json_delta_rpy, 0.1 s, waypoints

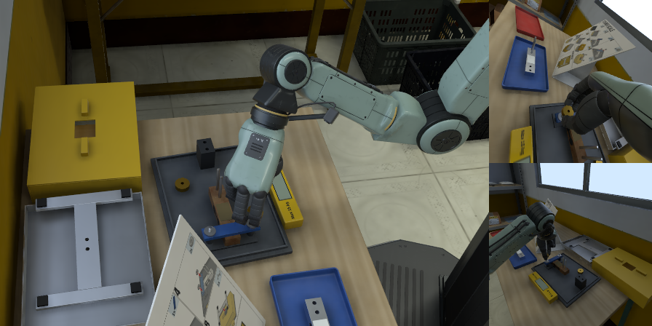R 493 255 98, 0 0 -100, 20 98 0, 20, tips 20 38 148, 30 78 150, 7 75 149, -13 51 67. Base. Camera 444 924 951, 8 -67 -74, -98 -20 8

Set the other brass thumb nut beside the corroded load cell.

{"arm": {"position": {"x": 11.6, "y": -30.7, "z": 26.2}, "rotation": {"roll": 0.1, "pitch": 0.4, "yaw": -10.6}, "grip": 0.05, "thumb": {"thumb_x": 1.0, "thumb_y": 11.8, "thumb_z": -3.2}, "index": {"index_x": -1.0, "index_y": -6.0, "index_z": -1.0}, "middle": {"middle_x": 1.0, "middle_y": -4.0, "middle_z": -1.0}, "ring": {"ring_x": 0.0, "ring_y": 0.0, "ring_z": -0.1}}, "base": {"forward": 0.1, "left": 0.0, "turn_left": 0.0}}
